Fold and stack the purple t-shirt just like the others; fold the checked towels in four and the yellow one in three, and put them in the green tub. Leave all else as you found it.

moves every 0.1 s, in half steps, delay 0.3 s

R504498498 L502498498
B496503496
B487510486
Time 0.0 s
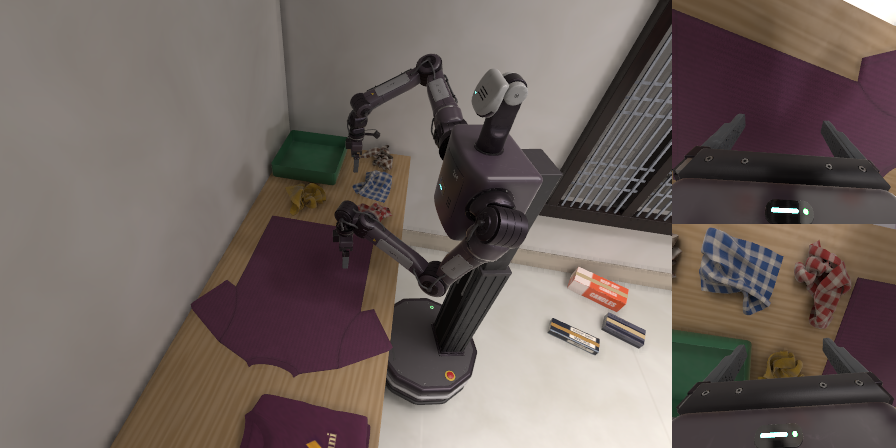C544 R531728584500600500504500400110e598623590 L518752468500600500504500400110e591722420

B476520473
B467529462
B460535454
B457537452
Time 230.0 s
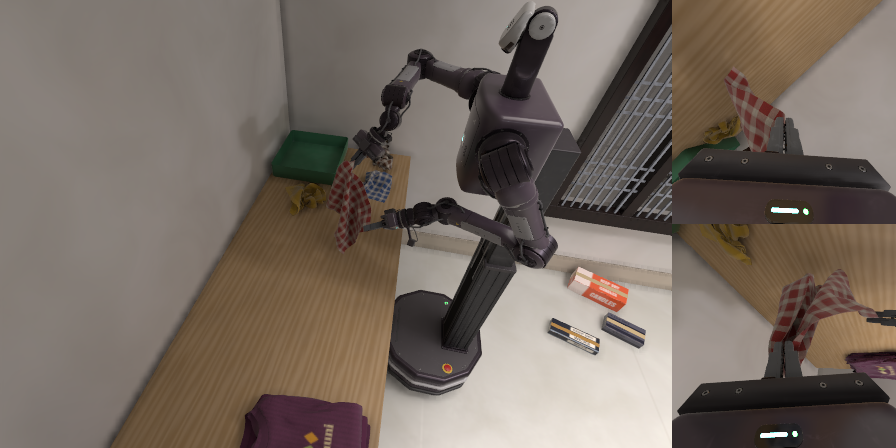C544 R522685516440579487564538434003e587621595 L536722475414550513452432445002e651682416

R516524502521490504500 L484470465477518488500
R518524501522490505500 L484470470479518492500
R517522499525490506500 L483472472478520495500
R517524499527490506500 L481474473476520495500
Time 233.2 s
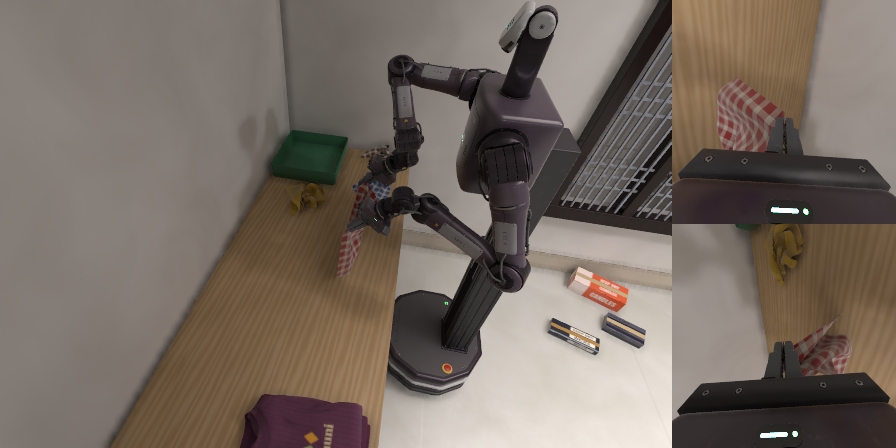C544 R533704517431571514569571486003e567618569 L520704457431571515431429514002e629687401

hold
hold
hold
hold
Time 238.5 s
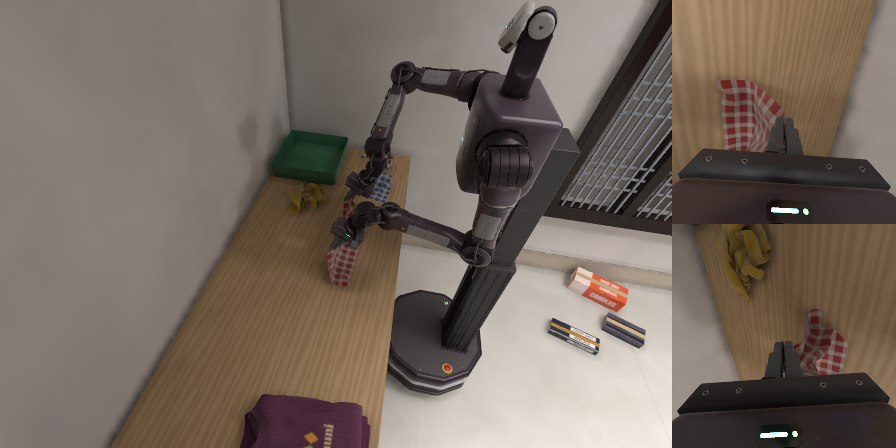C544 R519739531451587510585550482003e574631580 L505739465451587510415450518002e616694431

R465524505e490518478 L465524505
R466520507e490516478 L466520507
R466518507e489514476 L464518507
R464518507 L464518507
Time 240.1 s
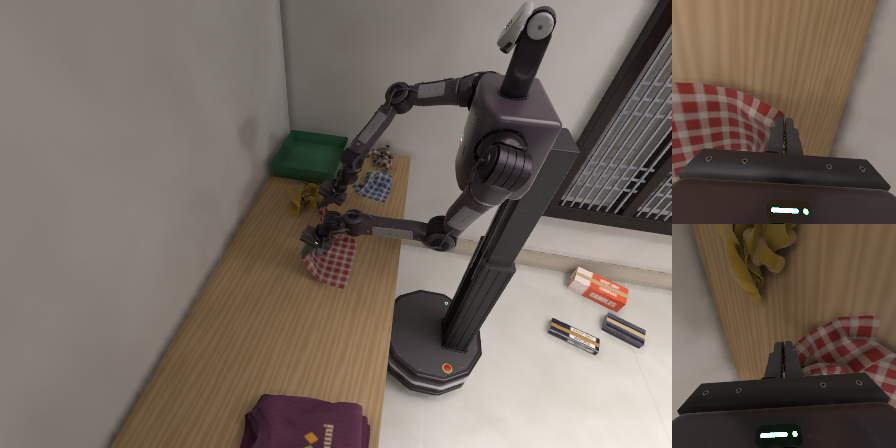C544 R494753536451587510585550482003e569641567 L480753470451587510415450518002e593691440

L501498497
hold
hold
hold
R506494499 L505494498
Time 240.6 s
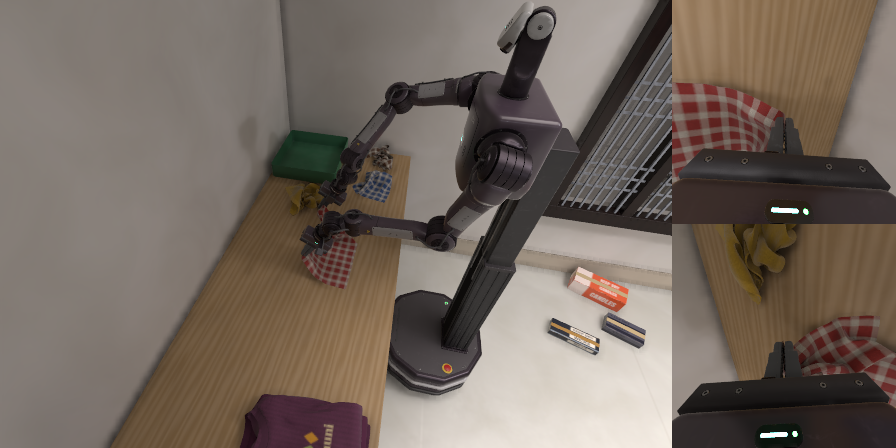C544 R493753536451587510585550482003e569641567 L480753470451587510415450518002e593691440

R511488500 L509488496
R517480499 L516480493
R526472499 L524472489
R533464500499500498500e503472521 L532464488499500498500
R537458499 L535460486
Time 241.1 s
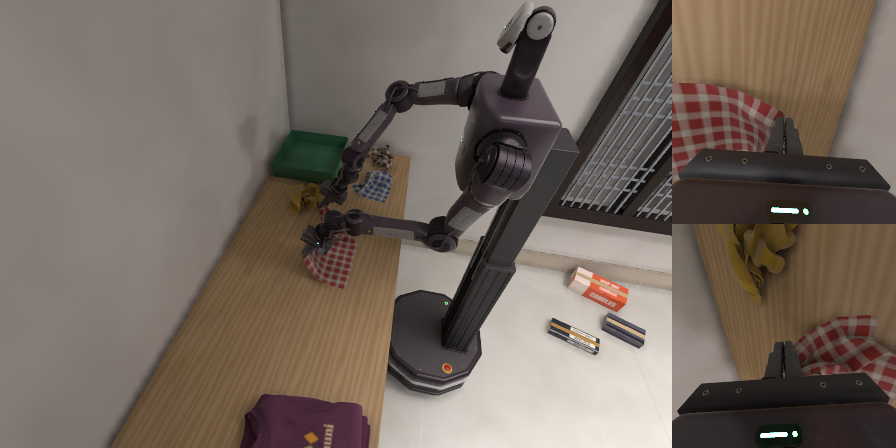C544 R495751536451587510585550482003e570639570 L481751469451587510415450518002e595692439

R537458499501500497500 L535458484499500498500
R537460499501500497500 L533458485e520504491
R536458497 L534460487499500498500
R536458497499500498500 L536460488
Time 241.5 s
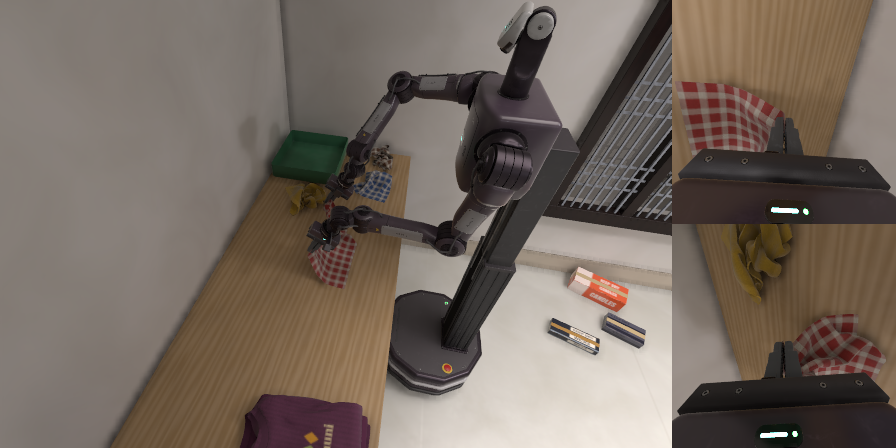C544 R503742536452587510585549482003e572632576 L488742467452587510415451518002e602693436

R539458498 L535458486499500498500
R538458496499500498500 L534458487
R538458496501500497500e509476516 L535458486501500497500
R538458496e508474512 L536458488
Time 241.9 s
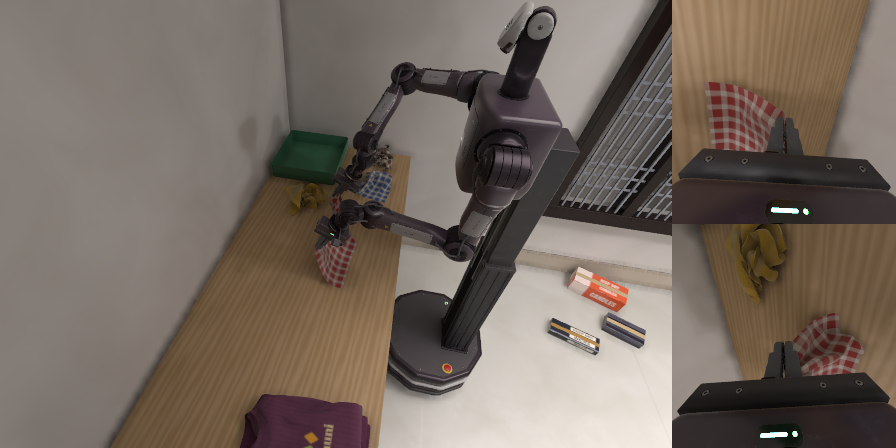C544 R511733536453588510586548482003e575627582 L495733464453588510414452518002e607694431

R536458497e510476513 L534460487499500498500
R535458495e512480512 L534458487
R535458495e510480513 L536458488
R537458494 L536458488
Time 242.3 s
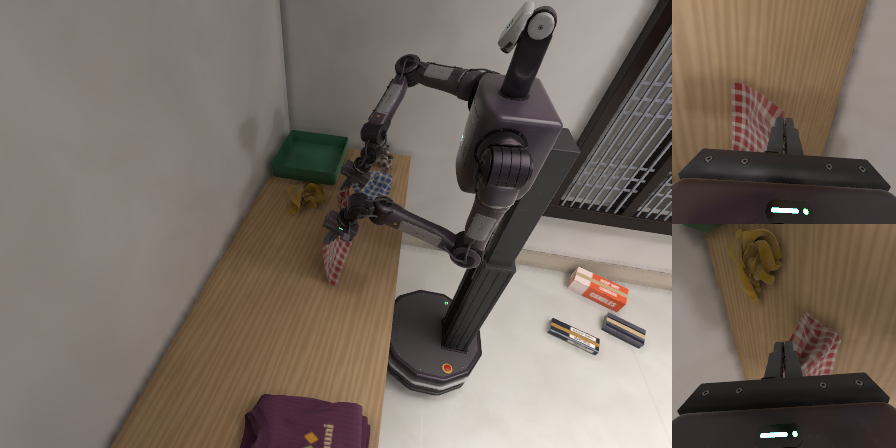C544 R519724535454588510586547482003e578621586 L503724461454588510414453518002e611694425

R538458496 L534458489
R537458494 L534458489
R537458494 L534458489
R535460495 L534460487
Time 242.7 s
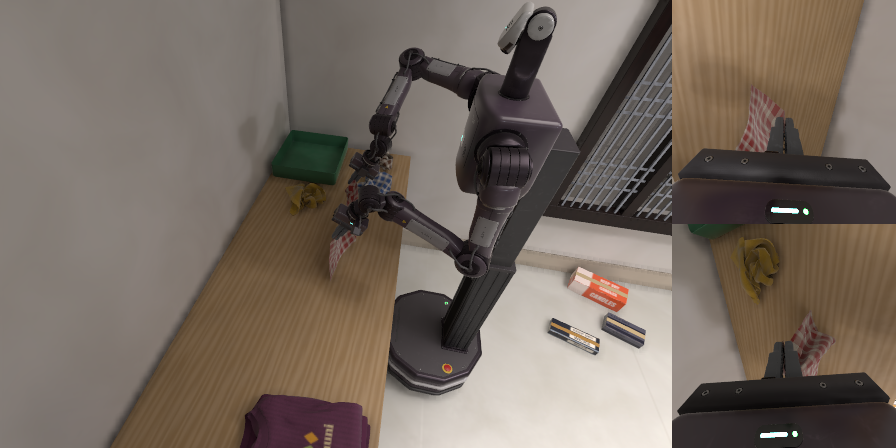C544 R526715534454588510586547482003e581617589 L510715459454588510414453518002e612694417

R531464495 L531464491
R526470495 L525470493
R518478496 L517478494
R512486497e503490501 L512486497
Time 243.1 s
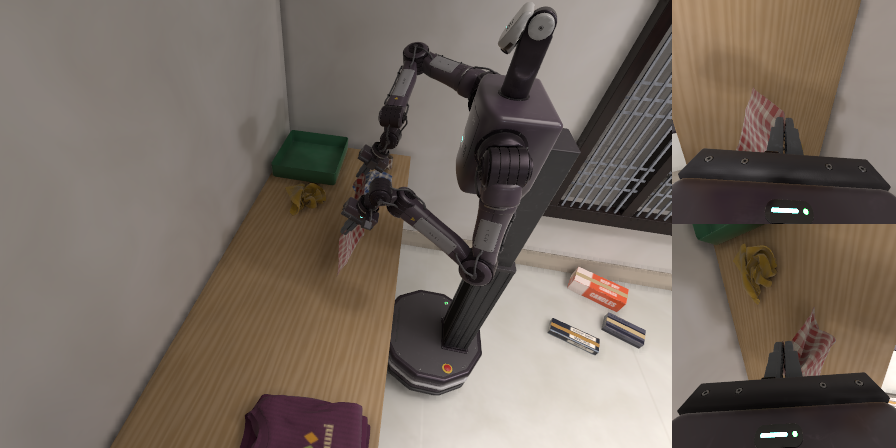C544 R534706533454588510586547482003e583613591 L518706457454588510414453518002e613692408

R506494499e500492500 Le493496494
Re499496498
hold
hold
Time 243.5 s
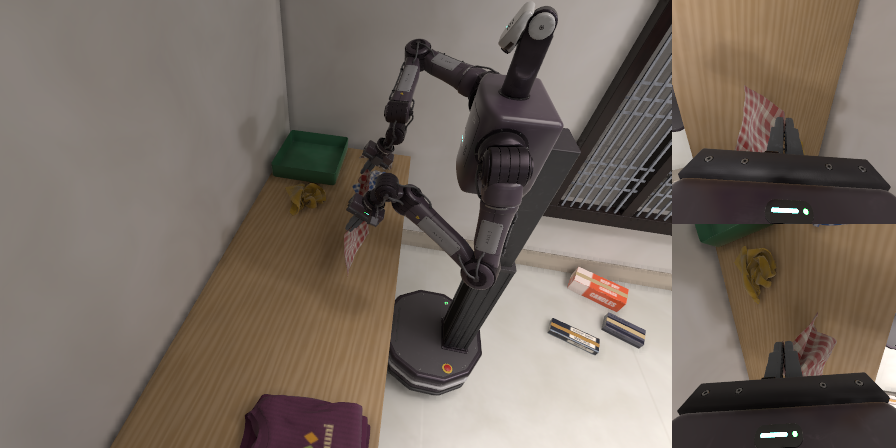C544 R536703533454588510586547482003e584611592 L520703456454588510414453518002e612691405

hold
hold
hold
hold
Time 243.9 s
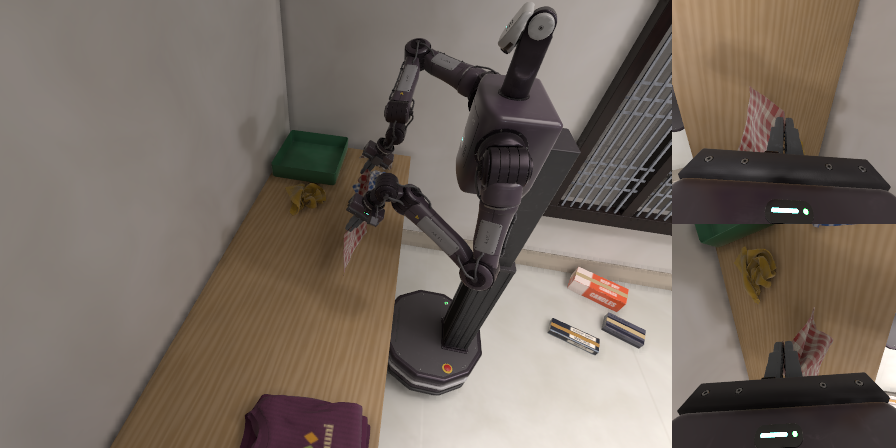C544 R536703533454588510586547482003e584611591 L520703456454588510414453518002e612691405

hold
hold
hold
hold
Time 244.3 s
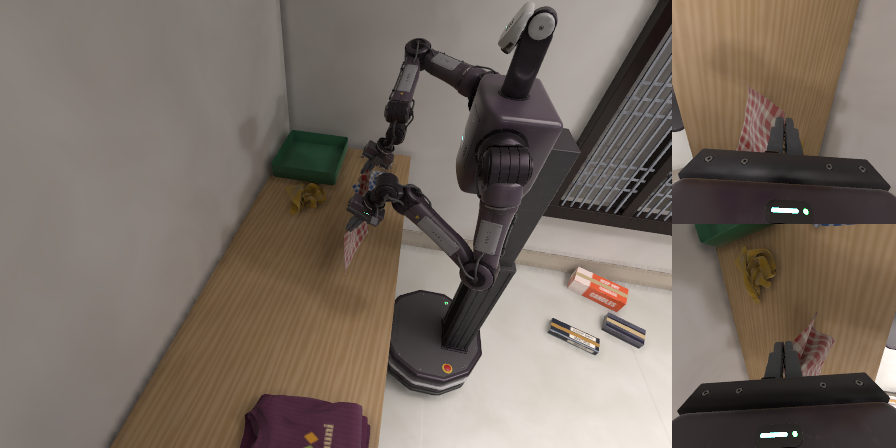C544 R536703533454588510586547482003e584611591 L520703456454588510414453518002e612691405

hold
hold
hold
hold
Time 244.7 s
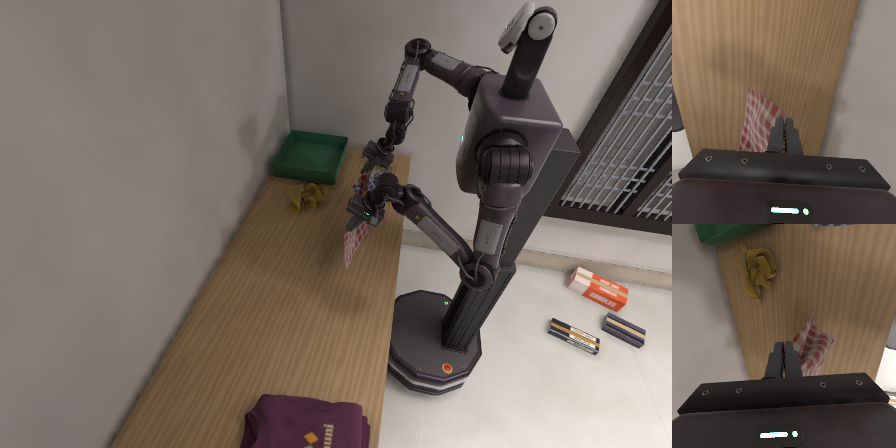C544 R536703533454588510586547482003e584611591 L520703456454588510414453518002e612691405

hold
hold
hold
hold
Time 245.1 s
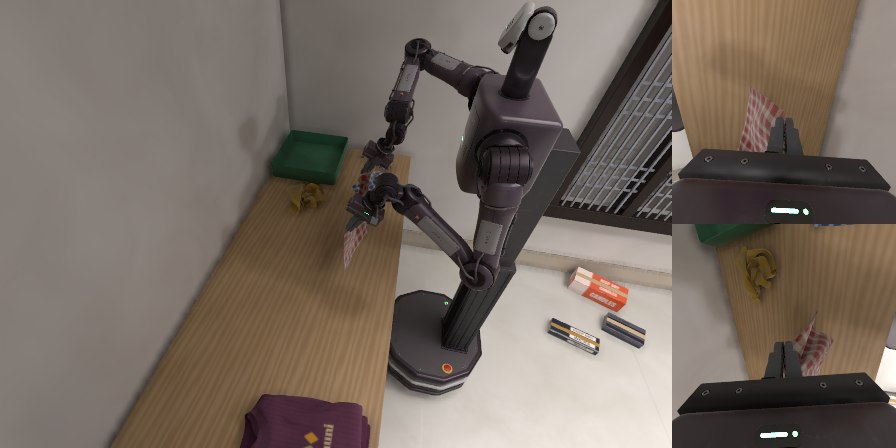C544 R536703533454588510586547482003e584611591 L520703456454588510414453518002e612691405

hold
hold
hold
hold
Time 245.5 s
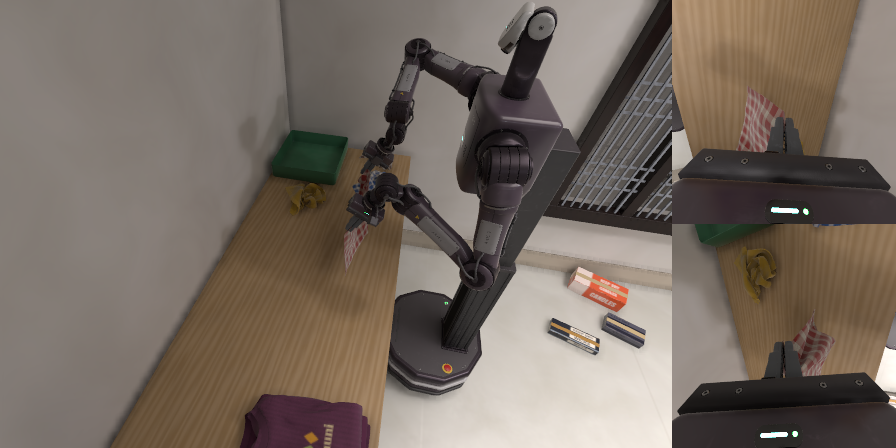C544 R536703533454588510586547482003e584611591 L520703456454588510414453518002e612691405

L503498497
R503498503502500499500 L502498495
R504498505505502498500 L502498495
R505498506508502499500 L501500493
R503498507510502498500 L500500489
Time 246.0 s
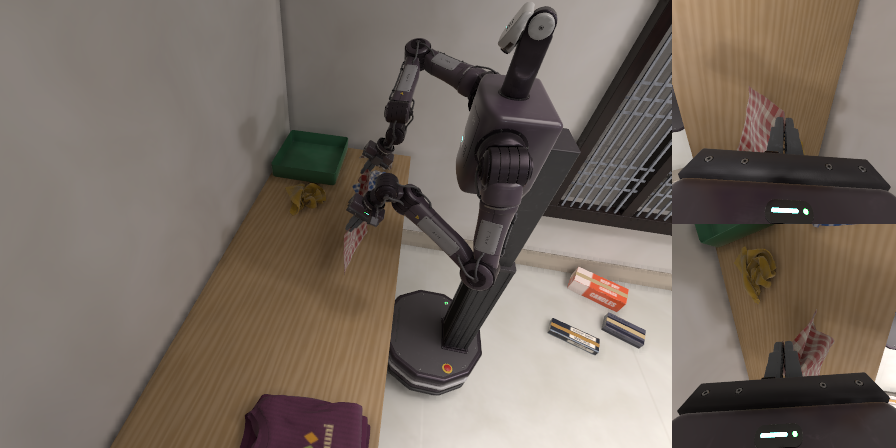C544 R536703533454588510586547482003e584611591 L520703455454588510414453518002e612692406

R504500509510504498500 L501500487
R504500509510504498500e481490478 L501498488
R505498511511502500500e483482477 L500498489
R504498509510502498500e483482477 L500498489
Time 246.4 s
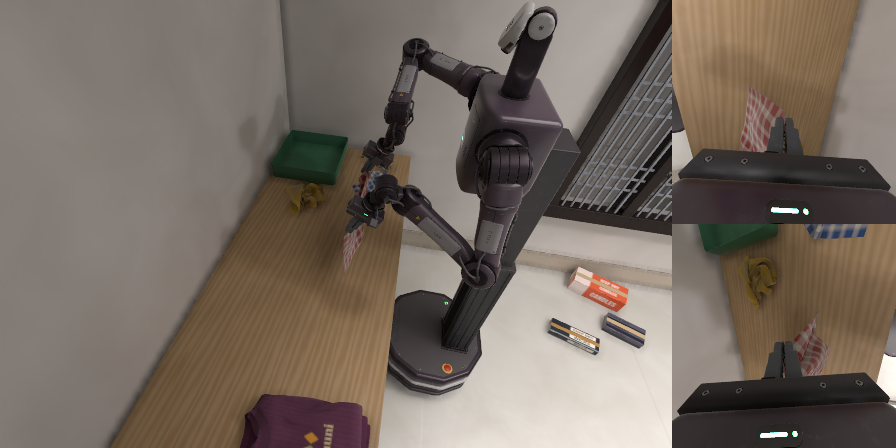C544 R537703535456588517587547484003e580610588 L520703453454588510414453518002e614692407

R505498506508502499500e487480480 L500498491
R505498506506502499500e490482483
Re494486487 L502500495
R503498503502500499500
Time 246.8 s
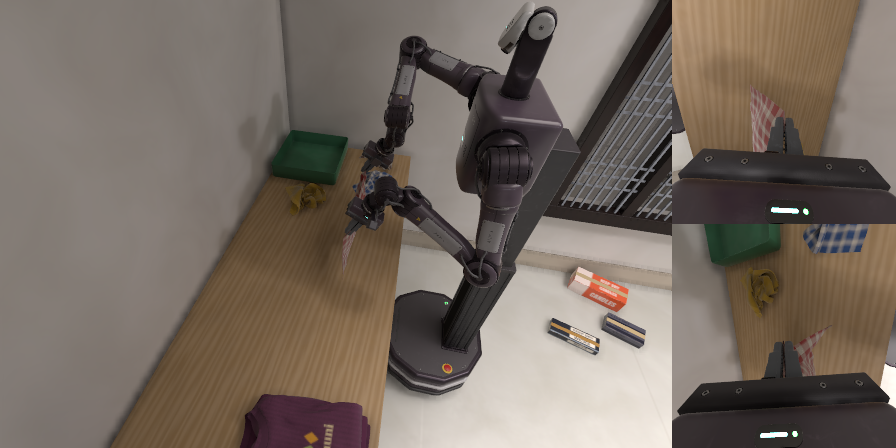C544 R537703537457587524587547485003e577606583 L519703451454588510414453518002e615692409

R503500503502500499500
hold
hold
hold
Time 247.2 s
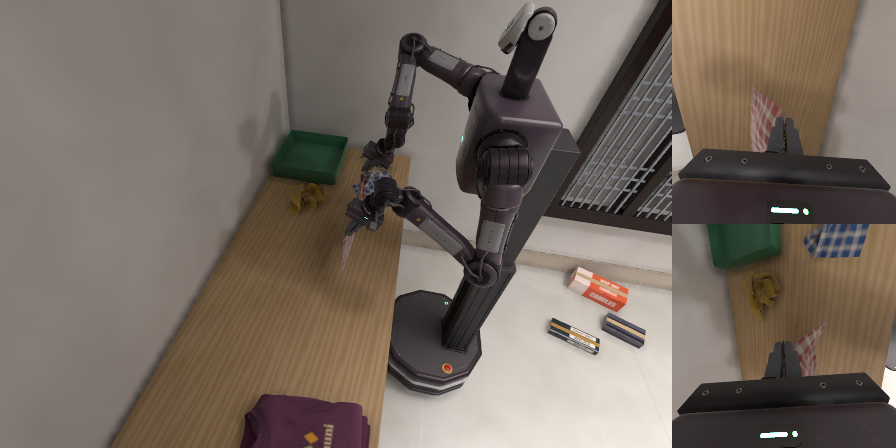C544 R537703537458587526587547486003e576604581 L519703451454588510414453518002e616692409

hold
hold
hold
hold
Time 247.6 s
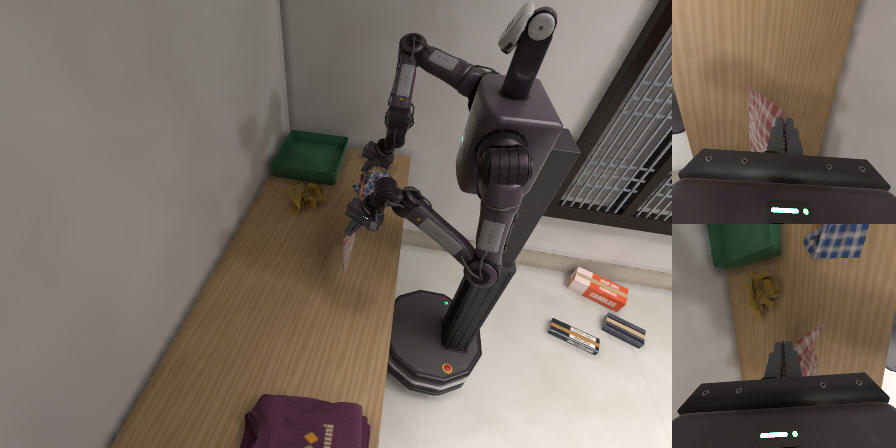C544 R537703537458587526587547486003e576604581 L519703451454588510414453518002e616692409

hold
hold
hold
hold
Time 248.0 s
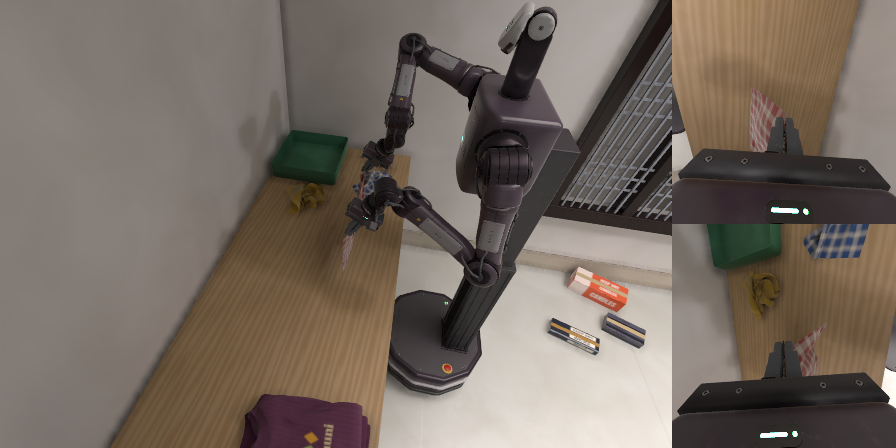C544 R537703537458587526587547486003e576604581 L519703451454588510414453518002e616692409

hold
hold
hold
R503500501 L504500498
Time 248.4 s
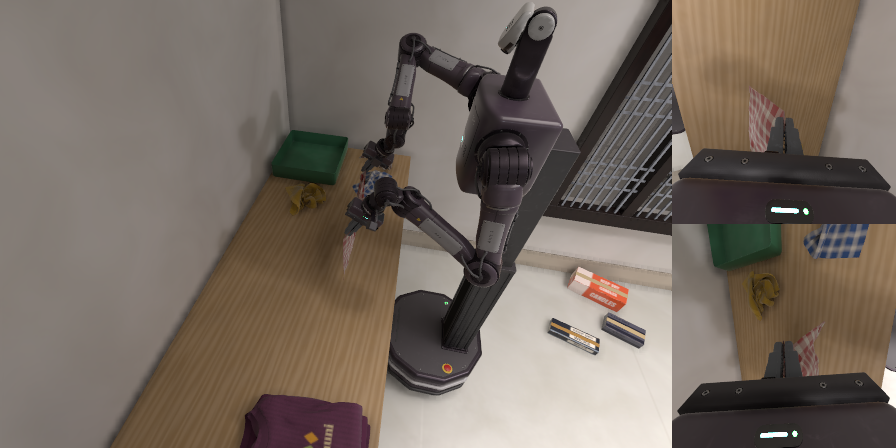C544 R537703537458587526587547486003e576604581 L519703451454588510414453518002e616692409

R504504500 L504504498
R506512499 L505510498
R507518497 L508516499
R507522497 L506522499
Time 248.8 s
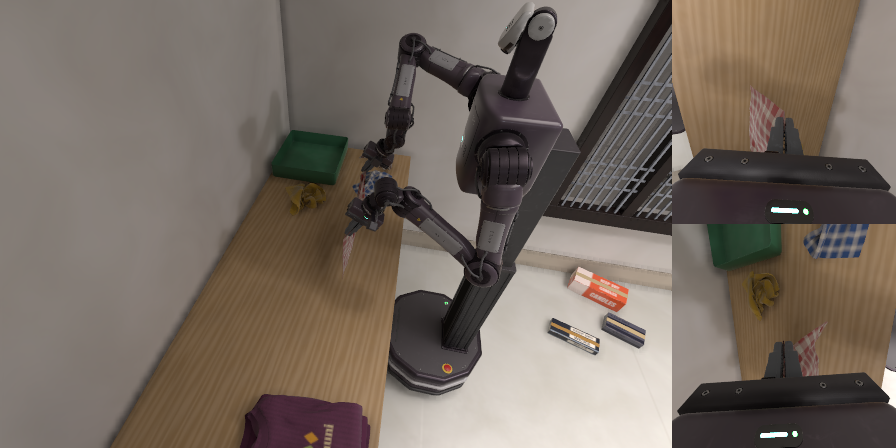C544 R537703537458587526587547486003e575604580 L519704451454588510414453518002e616692409

R505526496 L504528500
R503530497 L504530500
R502532499 L504530500
R500534500 L500534500
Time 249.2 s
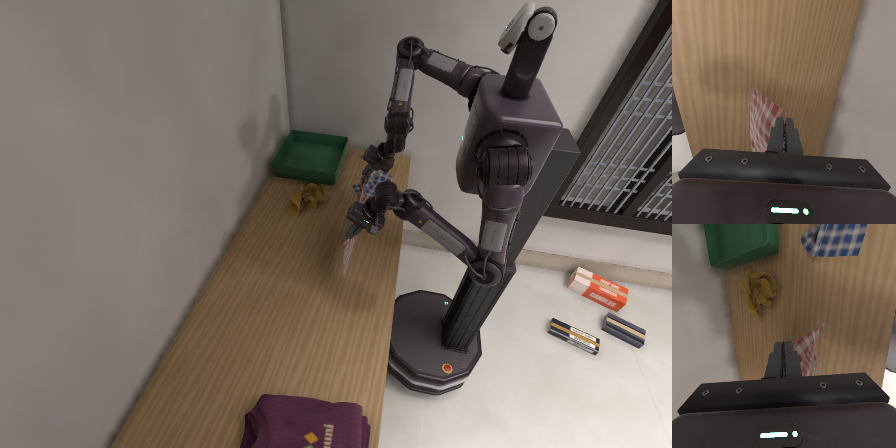C544 R538708536458587526587547486003e574607579 L520709451454588510414453518002e620692411

R496536500 L494536501
R486536504 L486536504
R478538505e495516494 L480538505
R474540505 L474540505
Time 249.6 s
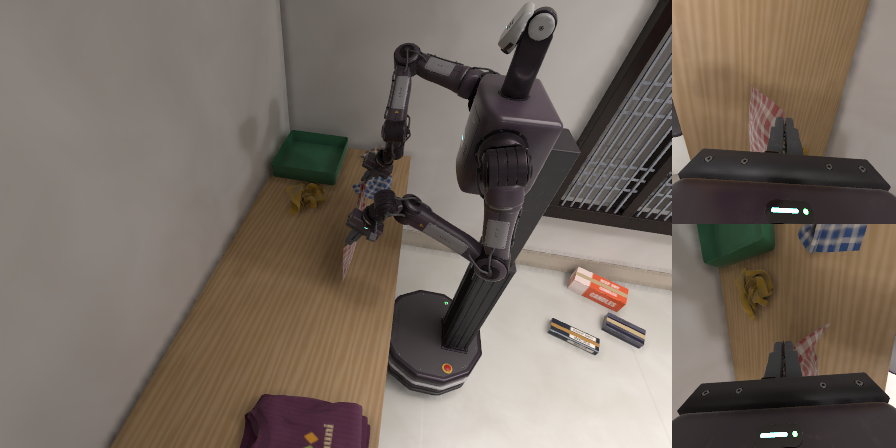C544 R537716536458587526587547486003e572613578 L519716451454588510414453518002e625693416

R472540506 L470540507
R472538506e503536503 L469538505
R472536506e505540506 L472536506e481502541
R472534506e502534504 L472534506
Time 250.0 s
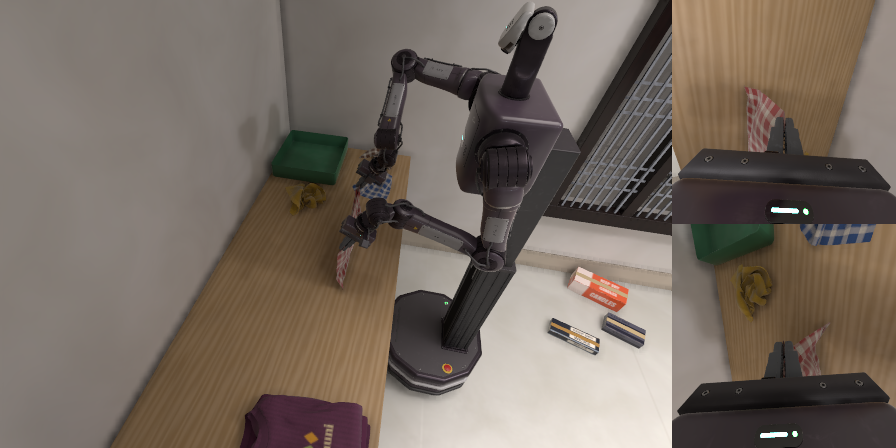C544 R531725538458587526587547486003e571617576 L513725453454588510413453518002e624693426

R472534506501500502500 L474534505499500503500
R471534504e498530495 L472534506
R469534505499498503500e506538499 L469534503501500502500
R468532508 L468532506502500504500
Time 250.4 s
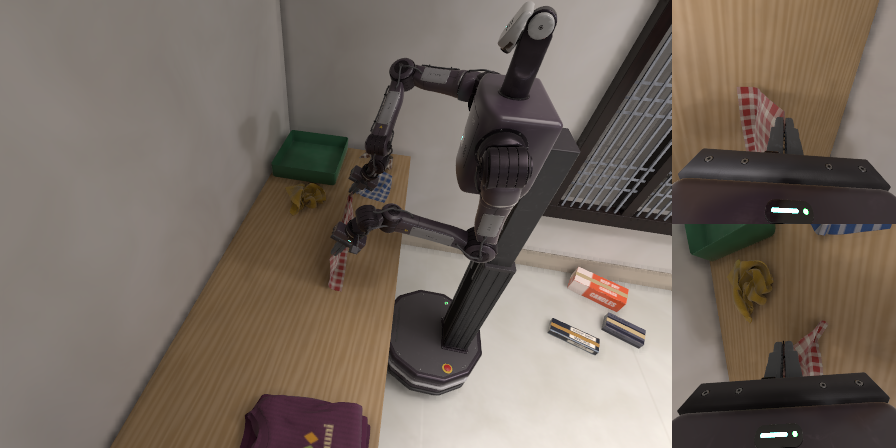C544 R524734539458587527587547486003e571625576 L506734454454588509414453519002e620694433

R468530508502500504500 L468530508
R468528508 L468528506
R468526506501500502500 L468526506501500502500e462500504
R465522505 L467524504e463500495
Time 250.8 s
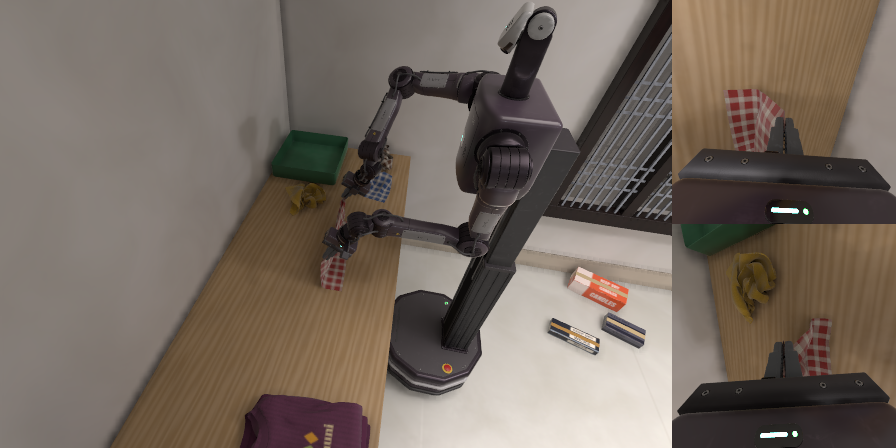C544 R517742541456586527586548486003e571631575 L499742456452587510415451518002e615694438

R468520506499500503500e499524487 L465520505501500502500e459500497
R466518507e503530492 L465518505
R465518509 L466516507
R465516509 L465514509
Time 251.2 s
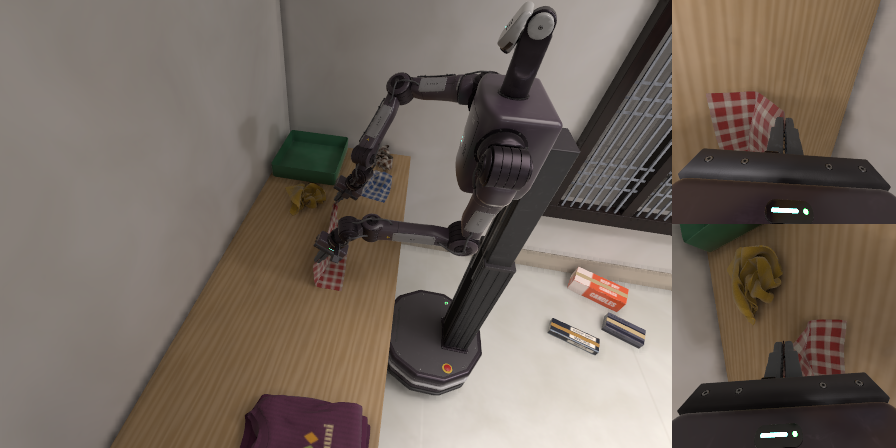C544 R509747542455585527586549486003e570636571 L491747457451587510415450518002e607694438

R466514507 L464514507
R468510506 L469512503
R474506505 L475508503
R482502504 L482502504
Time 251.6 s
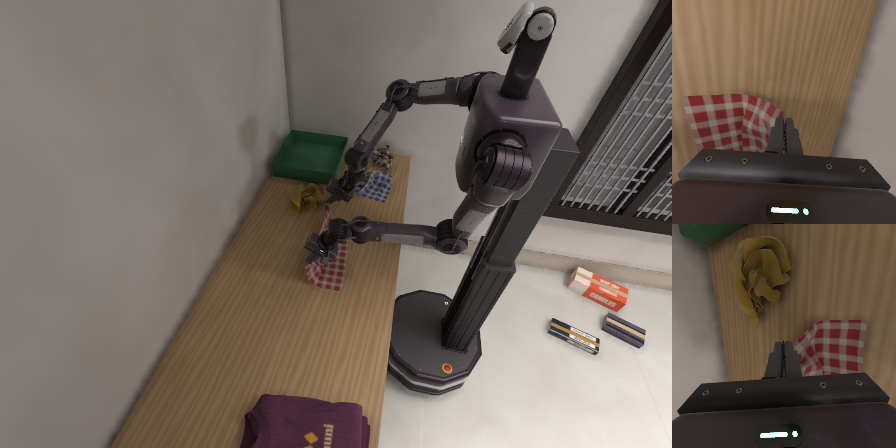C544 R500752544455585527586550486003e569640568 L482751459451587510415450518002e598693439

R491500504 L490500502
R498500501
hold
hold
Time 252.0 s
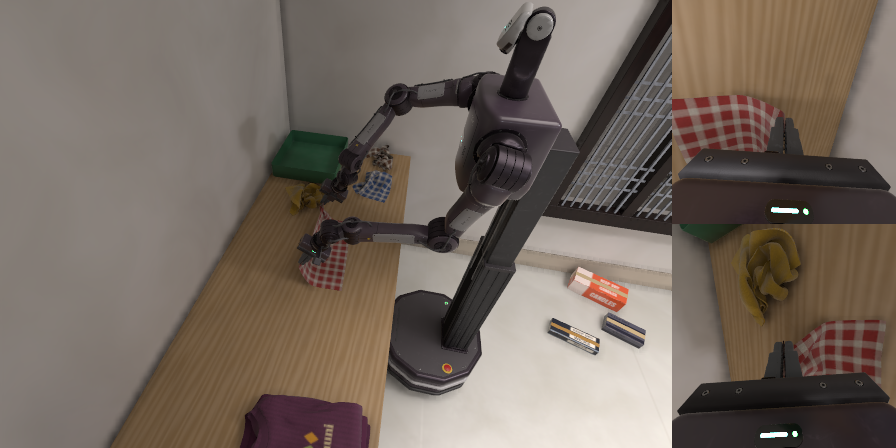C544 R495753545455585526586550486003e569642565 L477753460451587510415450518002e593691439

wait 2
R504498500 L506500499501500502500
R506500499501500502500 L514500496
R511502500502498505500 L525504493500500504500
R516506497502498505500 L533506492501500506500
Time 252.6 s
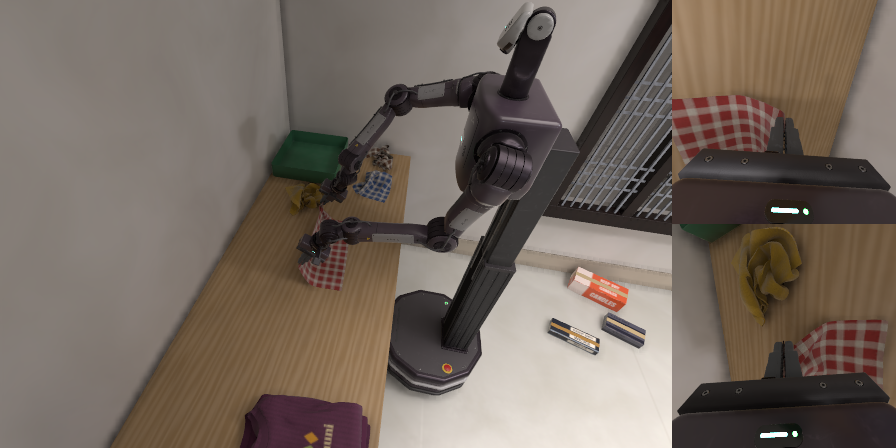C544 R495753545455585526586550486003e569642565 L478753460451586511415450518002e594692439

R522510495501500508500 L542512490501500508500e543504503
R525516493502500510500 L542518490502500510500
R530524493502498510500 L540526491502500510500
R532528492502498510500e516532506 L537530490502500510500
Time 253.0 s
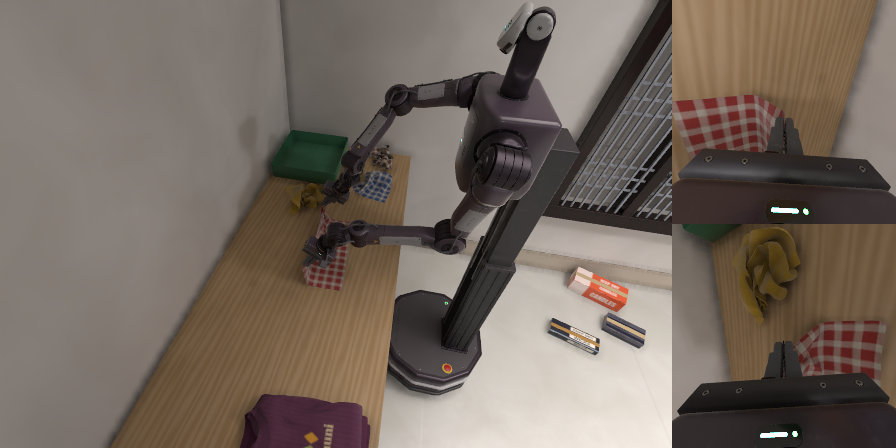C544 R498755544451583527583554487003e570643566 L484755458447584511418446518002e602693439

R533534492502500510500 L537534490502500510500
R536538493502500510500e517536499 L536536493502500510500
R538536492502498510500e518536501 L536536493501500508500
R538534492501498508500e516534497 L537534490501500508500
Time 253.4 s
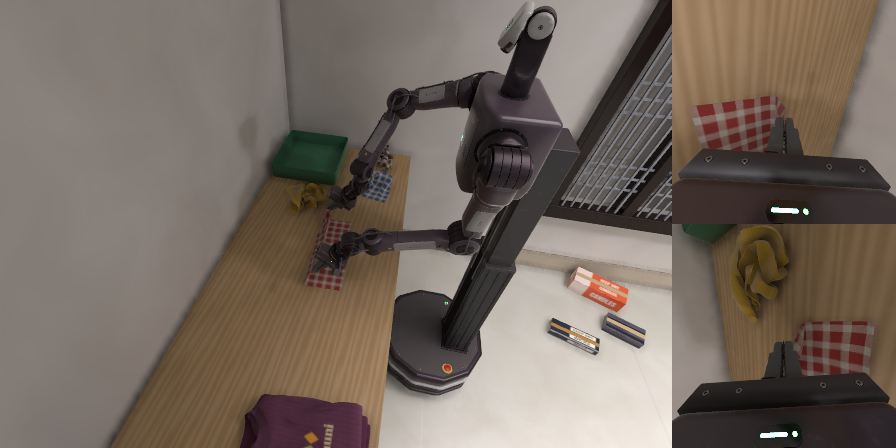C544 R505761543445578528579560489003e572648567 L493762456441580512422440517002e612693438

R535532491501500508500e515532495 L539532489502500510500
R536532493502500510500e517534494 L539532489502500510500
R538532492502498510500 L540532491501500508500
R538530492501498508500 L538530492501500508500
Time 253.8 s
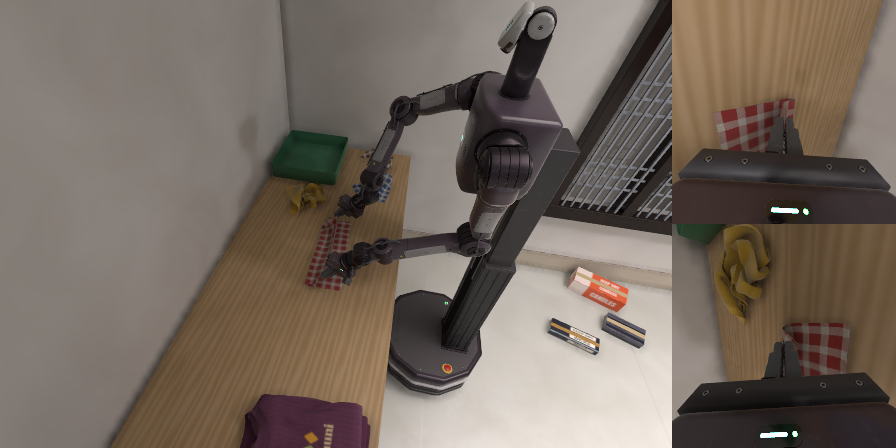C544 R513770541440574529575565490003e576656567 L500770455436575513426434516002e619693437

R533526492503500507500e513526485 L533526492501500508500
R530524493502500505500e517528490 L529522491501500506500
R523516496500500504500e513520494 L522516495502500504500
R514508498 L514510496501500502500
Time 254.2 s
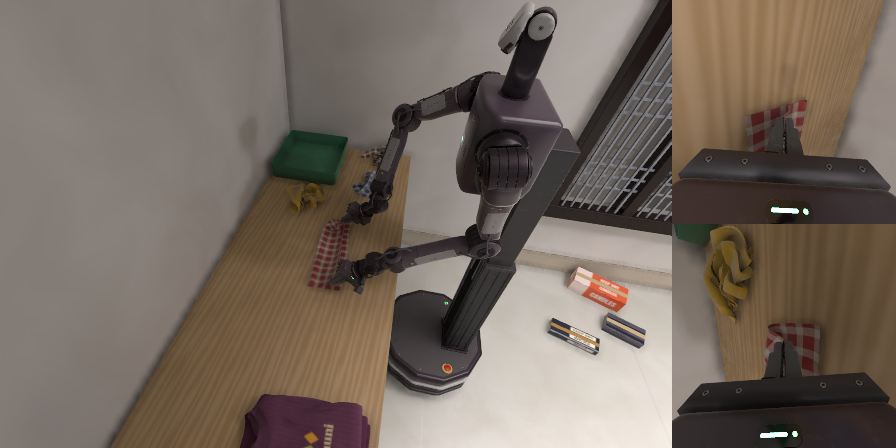C544 R520776539435570530571570492003e579662565 L508777453431571514431430515002e625693435

R506502499501500502500
hold
L502498499
hold
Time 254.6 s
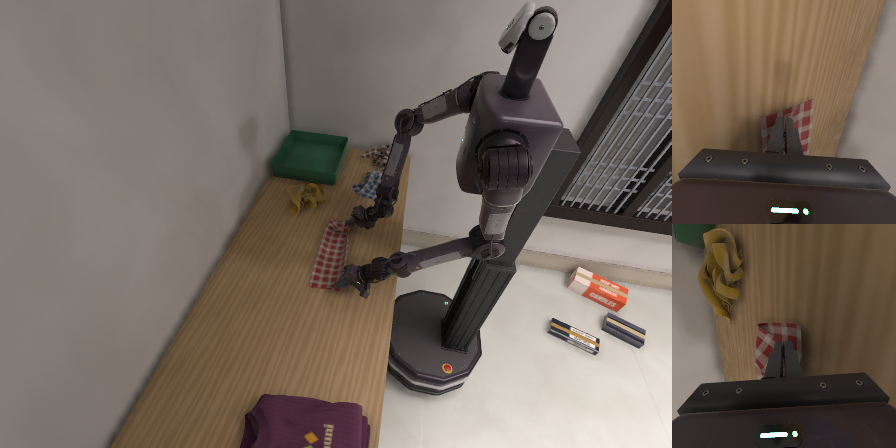C544 R524779538433568530570571492003e581664564 L511779452430570515432428515002e626693434

R502498499500500500510
R502498499500500500508
hold
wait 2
L502498499501500502500
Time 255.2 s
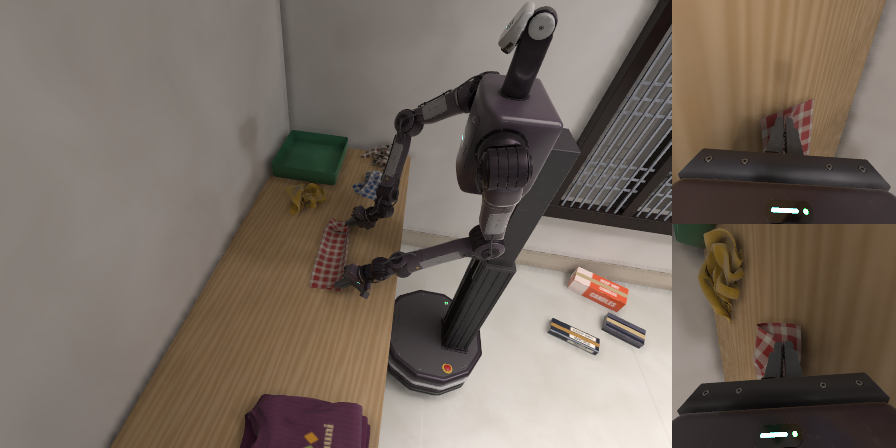C544 R524779538433568530570571492006e581664564 L512779452430570515432428515002e626693434

hold
hold
hold
hold
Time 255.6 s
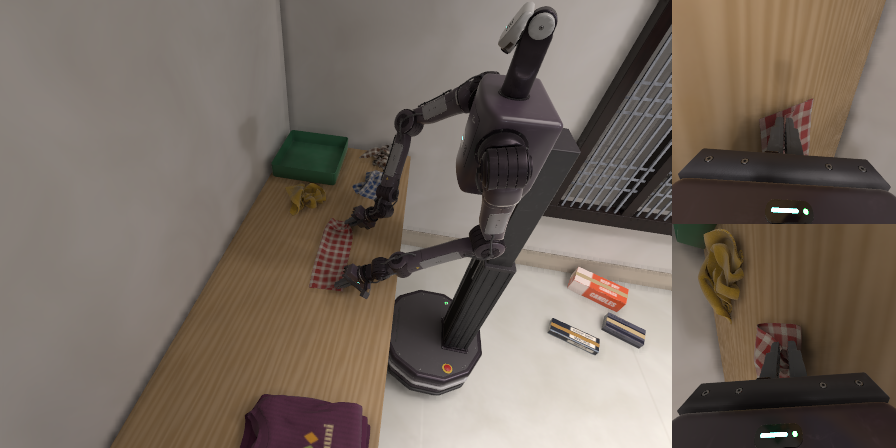C544 R524779538433568530570571492011e581664564 L511779452429569515432428514002e627693434

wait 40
R502498499500500500509
R502496499
R501494502500500500513
R502492504
R502492505
R505488506
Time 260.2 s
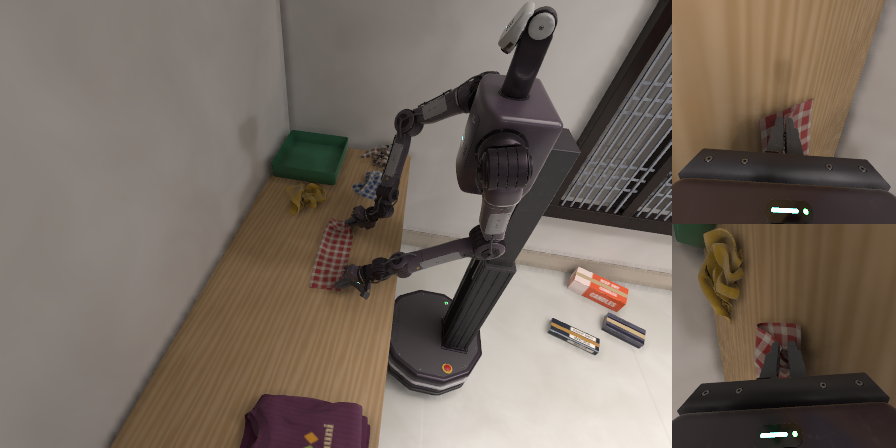C544 R524779538434568530570571492017e581664565 L512779452429569515432428514002e627693434

R512482508500500500504
R519478509
R525476511
R526476510
